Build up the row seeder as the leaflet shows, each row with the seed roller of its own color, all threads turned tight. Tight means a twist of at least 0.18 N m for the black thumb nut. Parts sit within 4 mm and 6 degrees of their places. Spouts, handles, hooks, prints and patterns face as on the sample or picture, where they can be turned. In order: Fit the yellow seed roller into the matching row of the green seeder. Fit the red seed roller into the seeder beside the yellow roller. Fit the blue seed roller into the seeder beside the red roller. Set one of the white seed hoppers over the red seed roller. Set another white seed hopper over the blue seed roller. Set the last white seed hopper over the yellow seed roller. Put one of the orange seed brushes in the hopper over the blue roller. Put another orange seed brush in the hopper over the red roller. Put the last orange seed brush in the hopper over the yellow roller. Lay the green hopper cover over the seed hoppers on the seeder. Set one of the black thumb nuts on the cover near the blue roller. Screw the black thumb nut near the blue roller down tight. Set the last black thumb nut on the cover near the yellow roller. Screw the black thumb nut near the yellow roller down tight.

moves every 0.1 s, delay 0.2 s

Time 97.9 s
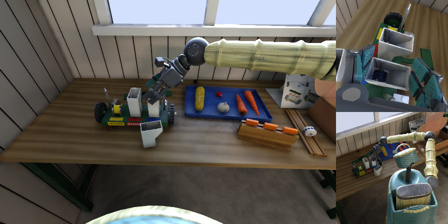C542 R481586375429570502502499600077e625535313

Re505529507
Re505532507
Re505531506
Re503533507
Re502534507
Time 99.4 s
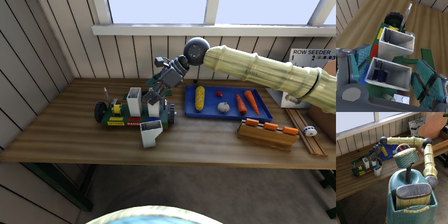C542 R481586375429570501502500600089e627562318

R502495500
R506488499
R513478499
R517471498498504498500
R518469493492510493500
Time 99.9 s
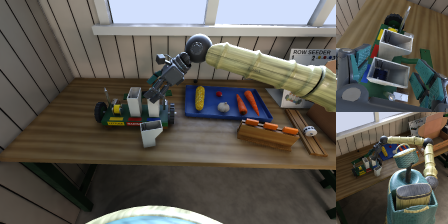C542 R482584375429570501502500600089e628561318

R514473488488515488500
R509483483485520484500
R505494479484524482518
R502501474486527481500
R498509469492528482500
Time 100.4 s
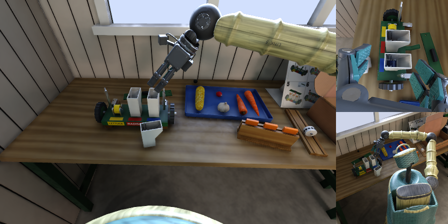C542 R491570370444583504529515594089e629540311

R494517466499529485500e477441481
R492520466505529490500
R492520468511527495500
R492517471515524499500
R493514476517521502500e473453473
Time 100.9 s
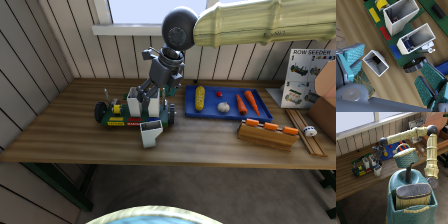C542 R489577353473594522576507564107e618507301

R495512481517519505500e472462478
R496513484517518506500e474476491
R496513487517517507500e474488503
R496512493514513506500e477496509
R497511499508508504500e483500510
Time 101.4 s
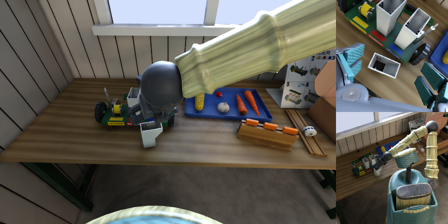C542 R485584342482579559595497532107e603484290

R499508501504504503500e491502508
R500503501501501501500e497501504
R499500500
hold
hold
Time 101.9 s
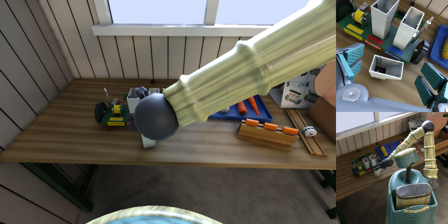C542 R484588341485571569598500522107e596484293

R499503502
R497508504
R496513507
R497515509
R498515508
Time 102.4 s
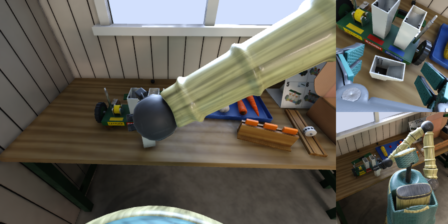C542 R483591342484571569598500522107e594485295

R498514507
R498509505
R499506502
hold
R500501500
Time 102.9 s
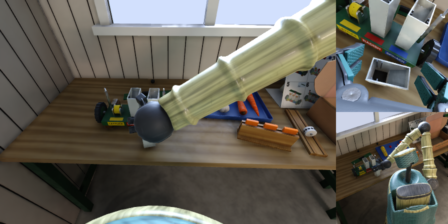C542 R482598346484571569598500522107e592489301

R499500500500500500464
hold
R500500500
R501500501
hold
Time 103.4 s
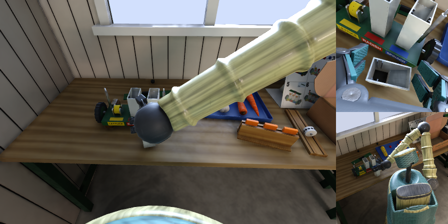C542 R482598346484571569598500522086e591490302

hold
R500501500500500500493
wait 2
R500499500
R499495500
R498488501500499500500
R496482501499497499500
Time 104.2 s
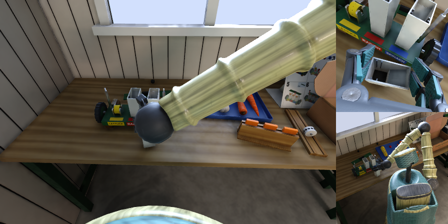C542 R482598346484571569598500522077e592490302

R488477503496490497500
R478473507494482496500
R468472509493477497500e504495492
R462472509493475498500e498498498
R457470511494473498500e498509510
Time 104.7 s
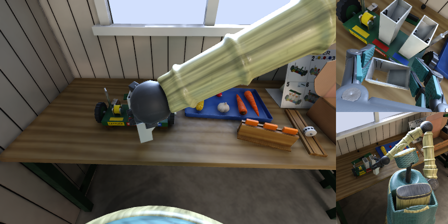C542 R477588347478575562593497536077e594486296

R454469512496472499500e501525525
R454470517497471502500
R457473522498470504500
R464478528500469505500
R474487533502471506500
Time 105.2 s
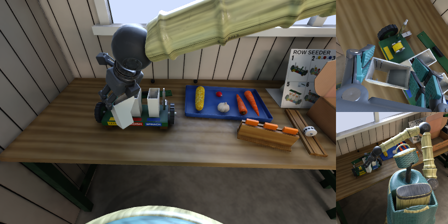C542 R457574352459582540569499573077e593494305

R483493536502473508500
R490501534503475509500
R495509531504478509500
R498514521503486506500
R499515510502492503500
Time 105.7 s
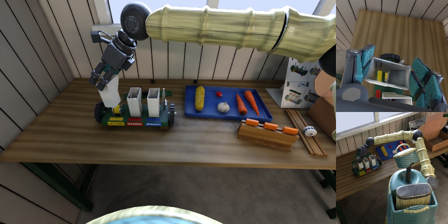C542 R442566370435575509517502599077e594530328

R499511503501497501500
R500507500
R501503500
hold
hold
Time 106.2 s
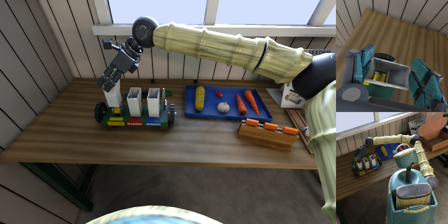C542 R442572376429571502502500600077e594546333

hold
R500502500
R500505500
R500507500
R500507500500501500500
R500507500
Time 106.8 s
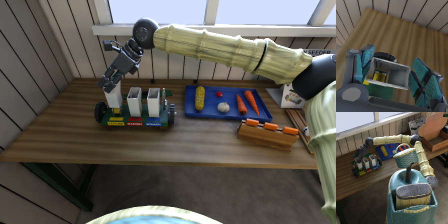C542 R442573377430571502502500600077e594546333

R500506500
R500505500
R500504500
hold
hold
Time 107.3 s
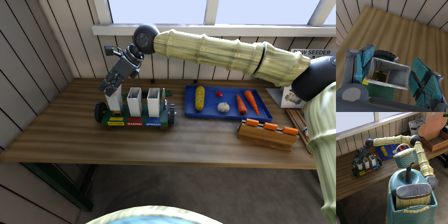C542 R442577377429571502503500600077e595548333

hold
R500505500
R500511500
R500515500
R500515500
R500512500
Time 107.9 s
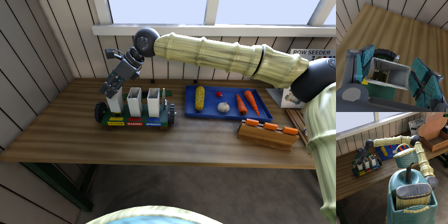C542 R442580377429571502503500600077e595549333

R500508500
hold
hold
R500501499500500500512
hold
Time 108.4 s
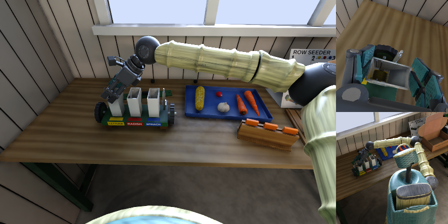C542 R442586377429571502503500600077e595552334

hold
hold
R500499500
R502496500
R505491500
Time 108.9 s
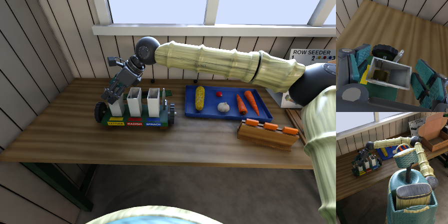C542 R442586377429571502503500600089e596552334

R511481500
R519471499500501499500
R532467496497506496500
R544469492493513493466e528456475
R555479489490520490500e534448466
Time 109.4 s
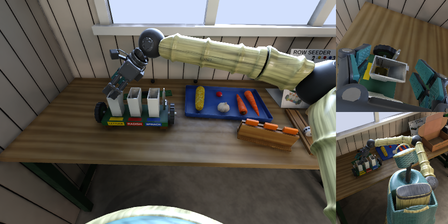C542 R447578376430571503504500600089e599549331

R561490486490525488500e535448460
R562499485491526488500
R563503486492525489500
R564505487493525490500
R564507487495525491500
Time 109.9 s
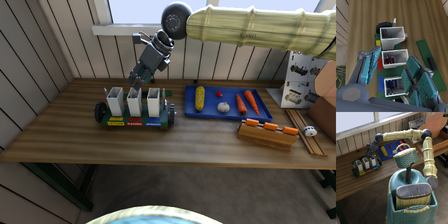C542 R476569370446583515541511590055e617524313

R563509487496524492500
R563510487497524493500
R564511487498524494500
R564511487499524494500
R563511487501524495500e524490457
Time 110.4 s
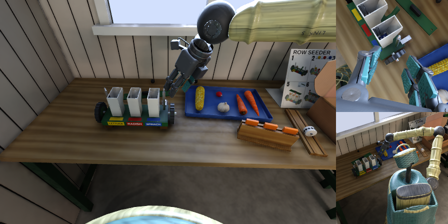C542 R510573363468591527578509561055e633509289

R562511488502524495500e523494459
R564511488503525496500
R564511487504526496500
R562512487505526497500
R561513489507527497500e518504463
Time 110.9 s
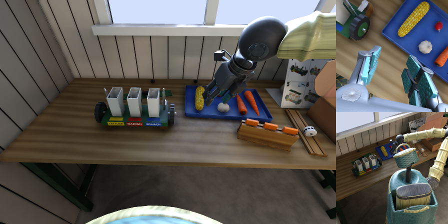C542 R541578357488592538597502526055e647505265

R557515490508527498500e517508469
R548516492508524499500e514508477
R532514496506517499500e508506488
R515511500503508499500
R505507502501503499500
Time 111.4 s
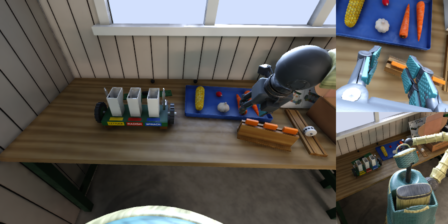C542 R576585350514586550596500474055e657508246

R501502501
hold
hold
R501506502
R502511504
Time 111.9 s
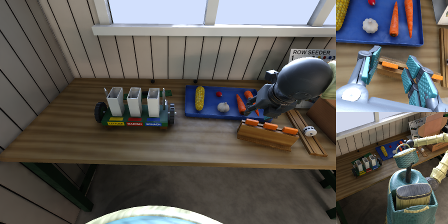C542 R580588350518584551594500467055e658509245

R503516506500499500500
R503518507
R502517506
R502514505
R501509503
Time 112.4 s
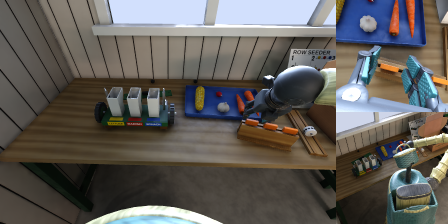C542 R581594352518584551594500467055e659511248

R500505502
R500502501
hold
R500500500500500500479
hold
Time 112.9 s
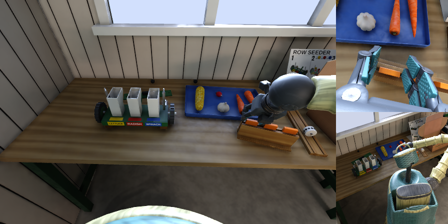C542 R582599354518584551595500467055e659513250

hold
R500500499
hold
R500500500
R500500501500500499490
